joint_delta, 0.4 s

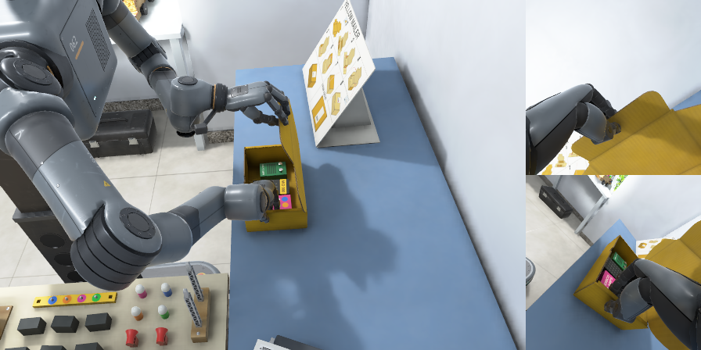R joints 48 64 -97 113 44 -11 -8, 430 -97 64, 21 6 -98, 7 100 7, 4, tips 16 32 123, 24 52 124, 6 53 125, -13 54 121. L joints 10 28 -62 117 -53 -70 79, 489 8 270, 65 -2 -76, -76 0 -65, 0, tips 16 -39 123, 24 -51 125, 6 -53 123, -13 -54 121. Torso joints 821. Base. Camera 455 -792 932, -2 69 -72, 100 -5 -8

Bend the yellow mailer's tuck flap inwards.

R499499502498500500501496t505535484i499482491m500488494r500494498 L494525466444351516634501t506467483i498523489m500508496r500507497 B500500500
